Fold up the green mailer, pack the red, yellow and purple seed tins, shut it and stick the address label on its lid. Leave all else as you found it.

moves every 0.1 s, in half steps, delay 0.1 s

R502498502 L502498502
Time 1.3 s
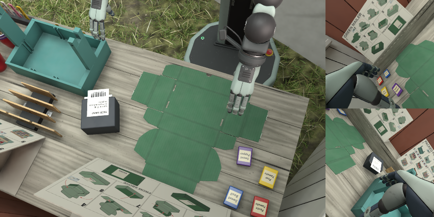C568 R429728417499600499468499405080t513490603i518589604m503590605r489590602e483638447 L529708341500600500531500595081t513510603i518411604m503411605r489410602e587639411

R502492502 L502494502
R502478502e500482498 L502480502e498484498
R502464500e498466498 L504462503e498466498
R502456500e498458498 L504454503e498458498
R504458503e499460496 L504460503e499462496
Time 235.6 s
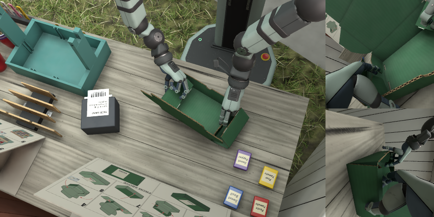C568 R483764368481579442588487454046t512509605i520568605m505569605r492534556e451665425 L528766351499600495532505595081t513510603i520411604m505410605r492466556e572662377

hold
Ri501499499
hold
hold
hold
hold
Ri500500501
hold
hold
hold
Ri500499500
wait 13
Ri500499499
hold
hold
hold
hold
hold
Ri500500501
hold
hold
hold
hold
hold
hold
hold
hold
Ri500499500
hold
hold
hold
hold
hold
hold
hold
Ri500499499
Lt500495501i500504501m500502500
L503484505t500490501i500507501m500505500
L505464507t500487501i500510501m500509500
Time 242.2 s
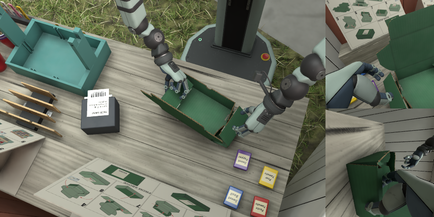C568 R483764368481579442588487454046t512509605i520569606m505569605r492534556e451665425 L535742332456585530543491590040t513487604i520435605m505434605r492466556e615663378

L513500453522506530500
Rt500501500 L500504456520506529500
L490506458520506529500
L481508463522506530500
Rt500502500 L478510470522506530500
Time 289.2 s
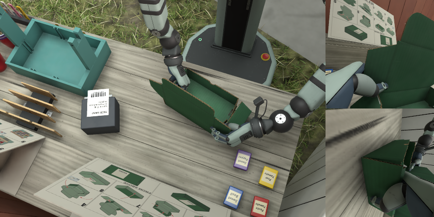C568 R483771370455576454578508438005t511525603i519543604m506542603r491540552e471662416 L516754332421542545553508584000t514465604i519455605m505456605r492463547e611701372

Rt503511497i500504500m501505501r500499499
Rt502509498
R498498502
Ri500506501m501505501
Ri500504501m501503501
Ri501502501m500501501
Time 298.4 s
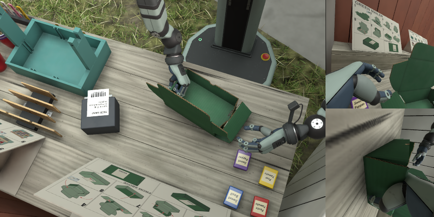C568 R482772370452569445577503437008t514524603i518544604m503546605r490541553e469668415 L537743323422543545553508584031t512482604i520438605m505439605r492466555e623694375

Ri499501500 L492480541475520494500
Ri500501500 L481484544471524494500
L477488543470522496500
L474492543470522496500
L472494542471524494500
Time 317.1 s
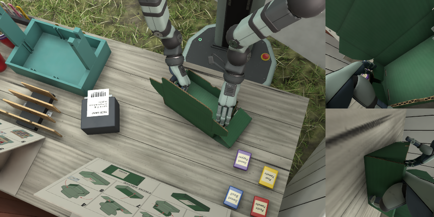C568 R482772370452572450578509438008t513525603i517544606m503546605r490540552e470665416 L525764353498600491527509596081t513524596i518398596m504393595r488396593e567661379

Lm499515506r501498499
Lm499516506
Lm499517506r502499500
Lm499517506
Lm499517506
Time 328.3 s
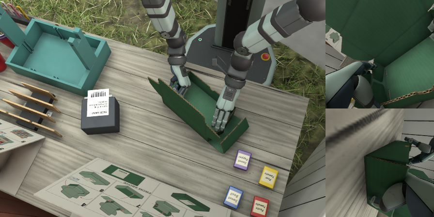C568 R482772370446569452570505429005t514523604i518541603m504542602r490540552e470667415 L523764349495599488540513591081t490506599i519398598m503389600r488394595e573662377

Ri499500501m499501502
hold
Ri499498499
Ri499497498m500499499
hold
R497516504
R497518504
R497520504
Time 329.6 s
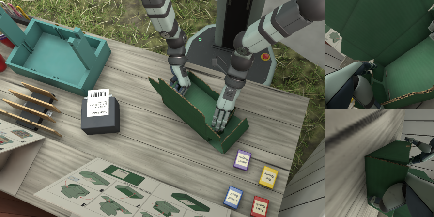C568 R482772370446569452570505429006t513524604i516542603m503543603r490540552e469667415 L523764349495599488540513591081t490506599i519398598m503389600r488394595e573662377

hold
hold
R497522504495498509500
hold
R497524504496500512500
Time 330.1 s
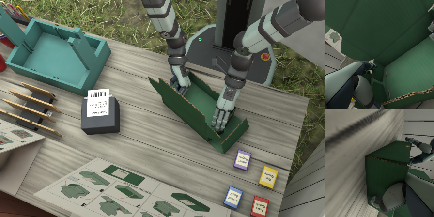C568 R482772370446569452570505429006t513524604i516542603m503543603r490540552e470667415 L523764349495599488540513591081t490506599i519398598m503389600r488394595e573662377

R497524504496500512500 Lm498512505
Lm498512505
Ri502499500m501499499
Ri502498500 Lm498512505
Rm501498498
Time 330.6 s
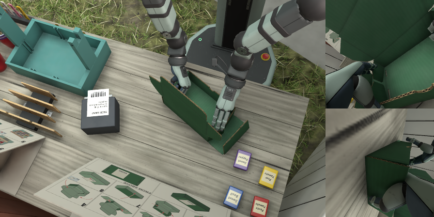C568 R482772370445569453570507429006t513524604i517543604m504543603r490540552e469667415 L523764350495599488540513591081t490506599i519398598m502390600r488394595e573662377

Ri501496499
Ri500496498 Lm498512505
Ri501505501m501506502
Ri499506501m501509503
Ri499507501m501510503 Lm498512505
Ri499507500m500509502
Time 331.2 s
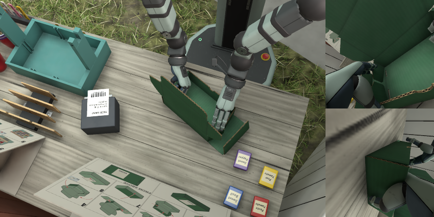C568 R482772370445569453570507429011t513524604i519546605m505548604r490540552e469667415 L523764349495599488540513591081t490506600i519398598m501391600r488394595e573662377

Rm499504501
Ri501502501m499501500
Ri501500501m500499500
hold
hold
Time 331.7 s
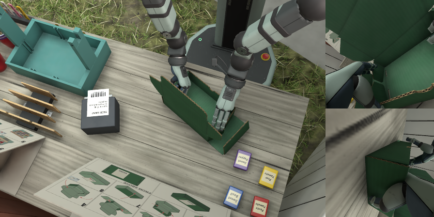C568 R482772370445569453570507429016t513524603i519551605m505553605r490540552e469667415 L523764349495599488540513591081t490506600i519398598m501391601r488394595e573662377

hold
R497520504 L505498505
R497518504 L505484507
R497514504491500507500 L505464509t499500500
R497512504 L504448511t497499500
R497512504 L504442511t497498500
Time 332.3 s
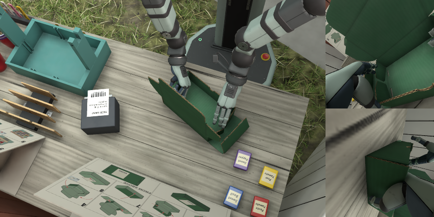C568 R482772370445569453570507429015t513524603i519551605m505553605r490540552e469667415 L524758351496599490539511591081t490506600i519398598m499402605r488394595e575658378

L507446509t497498500
L503466507
hold
hold
L500502500t499499500
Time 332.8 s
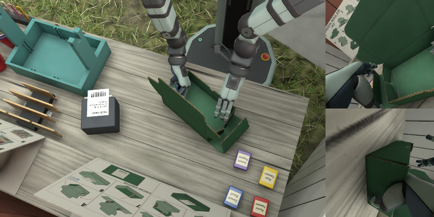C568 R482772370445568452570506429015t513524603i519551605m505553605r490540552e470667415 L525749353496599491539510591081t487504599i519398598m499403605r488394595e578650382

hold
hold
hold
L500502500
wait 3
Lt501500500
Lt506502501i500502501m501502500r500507504
Lt511505503i501507504m503504500r500533507
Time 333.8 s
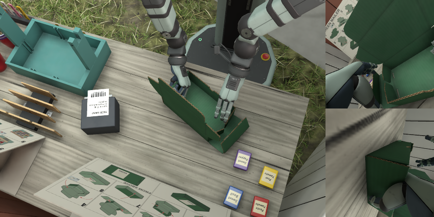C568 R482772370445568452570506429015t513524603i519551605m505553605r490540552e470667415 L525749352496599491539510591081t486503599i519398598m499403605r488394595e578650382

Lt521507504i501511505m505506500r503566487
Li501509504m505506500r504564464
Lr501539455
Lt508502500i500502501r500511472
Lr501501490
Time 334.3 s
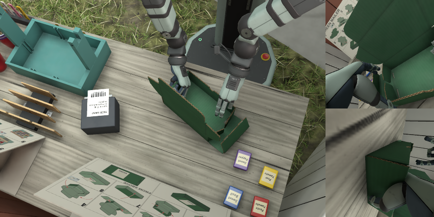C568 R482772370445568452570506429015t513524603i519551605m505553605r490540552e470667415 L525749352496599491539510591081t507509603i520410604m505410605r491466569e578650382

Lt504501500r500500496
hold
L501500494499504496500t501492502i500504501m500503500
L502500484497510490500t500488501i500507501m500507500
L502500476496514487500t500486501i500509501m500510500
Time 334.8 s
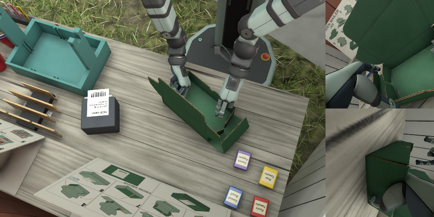C568 R482772370445568452570506429015t513524603i519551605m505553605r490540552e470667415 L525749352497599490540510591081t513510603i520411604m505411605r491467556e578650382

L502498472494516485500t500488500i500510500m500511500
L502500472494516485500t500489500i500510500m500511500
L502500474496514485500t500495500i500511500m500511500
L502500474496514485500t500497500i500501500m500501500
L502500474494516485500t500489499i500504500m500504499r500499499
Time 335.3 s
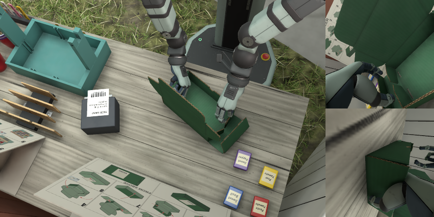C568 R482772370445568452570506429015t513524603i519551605m505553605r490540552e470667415 L526749344511598485555507583050t513491605i520429605m505428605r491467556e578651382

L502500474494516485500t500499500i500501500m500502500
L502500474496516485500t500499500i500504500m500505500
L502500474496516485500t500495500i500504500m500504500
L502500474494514485500t500502500i500502500m500502500
L503508480496510487500t500502500i500501500
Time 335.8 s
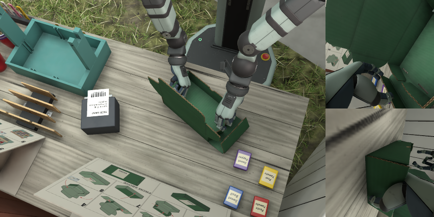C568 R482772370445568452570506429015t513524603i519551605m505553605r490540552e470667415 L527749337521596479567502575043t513487604i520431605m505432605r491466555e576651382

L501524492499506494500
L500534498e496528483
L500534500
L500524500
L500510502
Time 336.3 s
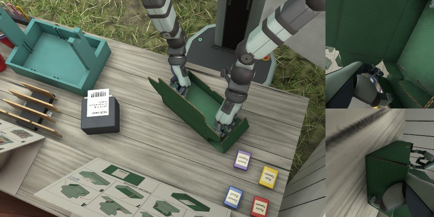C568 R482772370445568452570506429015t513524603i519551605m505553605r490540552e470667415 L527756334525594477570499571044t513489604i520432605m505432605r491466555e574656380

hold
hold
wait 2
L500514500
L500528500
L500530502
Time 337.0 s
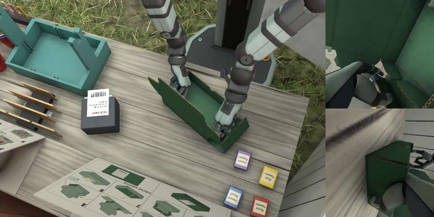C568 R482772370445568452570506429015t513524603i519551605m505553605r490540552e470667415 L527757334525594476570499571044t513489604i520432605m505432605r491466555e573658379

L497524506
L488512514
L478504523
L472500526
L472500526
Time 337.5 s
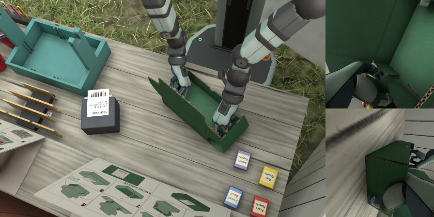C568 R482772370445568452570507429015t513524603i519551605m505553605r490540552e470667415 L525763337525594476570499571044t513489604i520432605m505432605r491466555e569661378

L483500518
hold
L500500502
hold
L500500500
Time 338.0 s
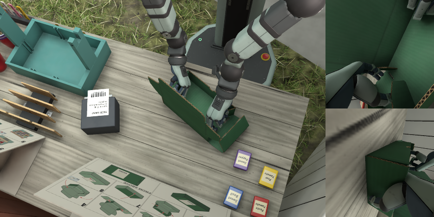C568 R482772370445568452570507429015t513524603i519551605m505553605r490540552e470667415 L521763340525594476570499571044t512489604i520432605m505432605r491466555e566661380

L505496495
L512492490
L514484486
L514474486i500500499
L512462488
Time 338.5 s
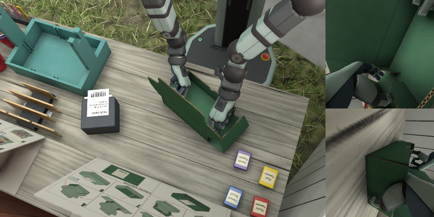C568 R482772370445568452570506429015t513524603i519551605m505553605r490540552e470667415 L523761338525594476570499571044t513489604i520432605m505432605r491466555e568660380

L512452490i500499500
L511448492i500500501
L509452491
L507472493
L502490498
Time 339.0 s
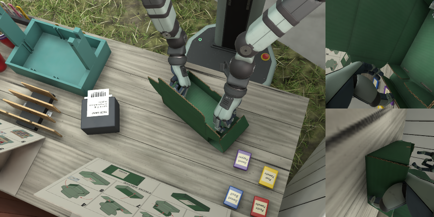C568 R482772370445568452570506429015t513524603i519551605m505553605r490540552e470667415 L526748335525594476570499571044t513489604i520432606m505432605r491466555e574651382

hold
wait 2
Lt500502500i500497500m500499500r500501501
Lt500509501i499490501m500493501r500502512
Lt500516500i498485500m499485501r499494532
Lt500518499i498482498m498481500r498463545
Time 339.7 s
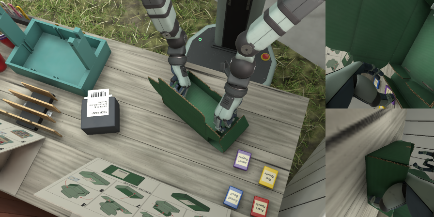C568 R482772370445568452570506429015t513524603i519551605m505553605r490540552e470667415 L526748335525594477570499571049t513491605i520429606m505431605r491467557e575651383

L500500500t500514498m498484499r498448536
Lm499491499r499454517
Lr500472501
Li500499500r500488498
L500500500500502500500t500499500i500505501m500502500r500499499
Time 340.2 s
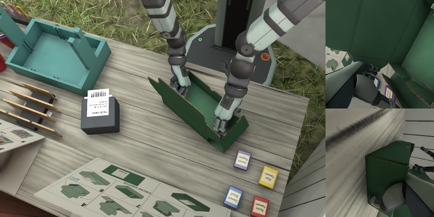C568 R482772370445568452570506429015t513524603i519551605m505553605r490540552e470667415 L526748335525594477570499571081t512510603i518412604m503411605r489416603e575651383

L504498499501516504500t500495501i500509501m500505500r500506499
L510496497505530507500t500492501i500512501m500508500r500510500e563506483
L515496496507536509500t500490501i500511500m500510500r500510500e573510482
L517498494509538509500t500489501i500505500m500511500r500505500
L515496494509538507500t500495500i500504500m500505500r500505500
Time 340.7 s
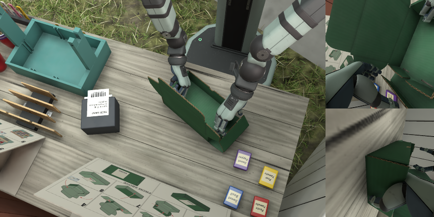C568 R482772370445568452570506429015t513524603i519551605m505553605r490540552e470667415 L528748334516596476582500557070t513503604i518423605m503418605r489421602e585651380

L515494494509538507500t500495500m500505500
L515494496507538509500t500497500m500503500
L517498494507538509500t500492500i500505500
L519500493509536507500t500499500i500501500m500501500
L519502493509536507500t500496500i500503500m500502500
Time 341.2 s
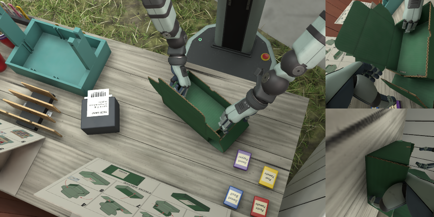C568 R482772370445568452570507429015t513524603i519551605m505553605r490540552e470667415 L531747333501598480597504524055t513495605i518428605m504426605r489426602e599655378

L513506496509538509500t500502500i500498500m500501500
L508512497507538509500
L507514497507536507500
L504514499509536507500
L500514500509538507500
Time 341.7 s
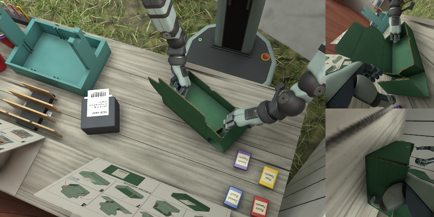C568 R482772370445568452570507429015t513524603i519551605m505553605r490540552e470667415 L535749332488599489599511490054t513494605i518428605m504427605r489426602e603664375

L500514498507538507500
L500512498507536509500
L500512500509536509500
L500512500509538507500
L500514500507534507500
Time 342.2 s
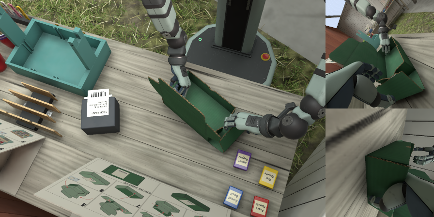C568 R482772370445568452570507429015t513524603i519551605m505553605r490540552e470667415 L535752332479598503588521457054t513494605i518428605m504427605r489426602e599678370

L500530502508522511500
L500548502510508514500
L500552502510500514500
L500546502510500514500
L498538502508500511500
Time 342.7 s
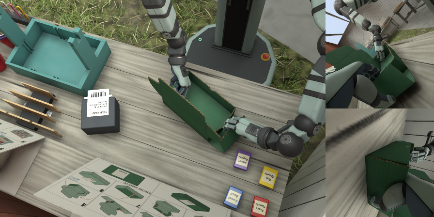C568 R482772370445568452570507429015t513524603i519551605m505553605r490540552e470667415 L535762332470594515577534445054t513494605i518428605m504427605r489426602e594699369

L499530504507500509500
L499516504
hold
hold
hold
